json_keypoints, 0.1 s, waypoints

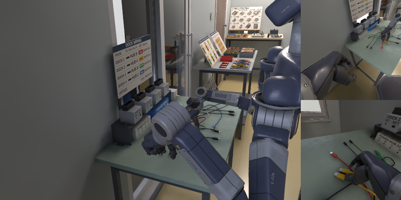R 434 -229 30, -35 37 -86, 73 69 0, 15, tips 15 26 125, 15 68 125, 6 43 74, -10 40 66, -21 39 60. L 364 301 273, -16 -34 -93, -91 42 0, 14, tips 15 -26 124, 16 -68 126, 6 -43 74, -10 -41 66, -21 -39 59. Base. Camera 119 891 714, 41 -83 -38, -90 -42 -6
{"right": {"points": [476.0, -274.2, 133.2, 421.2, -241.4, 30.2, 446.4, -217.6, 30.2], "thumb": [15.1, 25.7, 124.8], "index": [15.1, 67.6, 125.2], "middle": [6.2, 43.3, 73.9], "ring": [-10.0, 40.4, 66.1], "little": [-21.4, 38.7, 59.8]}, "left": {"points": [382.4, 341.9, 384.6, 348.3, 308.1, 273.3, 379.2, 293.8, 273.4], "thumb": [14.5, -26.5, 124.2], "index": [15.5, -67.9, 125.8], "middle": [6.0, -43.3, 74.3], "ring": [-9.7, -40.6, 65.6], "little": [-21.0, -39.4, 59.3]}, "base": [0.0, 0.0, 0.000]}

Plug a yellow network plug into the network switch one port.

{"right": {"points": [480.2, -265.5, 122.7, 425.2, -233.8, 19.9, 444.5, -212.9, 19.9], "thumb": [15.1, 31.2, 123.8], "index": [15.1, 64.1, 125.2], "middle": [6.1, 43.3, 74.0], "ring": [-10.0, 40.5, 65.7], "little": [-21.2, 38.7, 59.8]}, "left": {"points": [382.3, 342.6, 384.4, 348.1, 308.8, 273.2, 379.2, 294.4, 273.2], "thumb": [14.7, -26.8, 124.2], "index": [15.4, -68.1, 125.8], "middle": [5.9, -43.5, 74.0], "ring": [-9.7, -40.5, 64.5], "little": [-20.8, -39.4, 59.4]}}
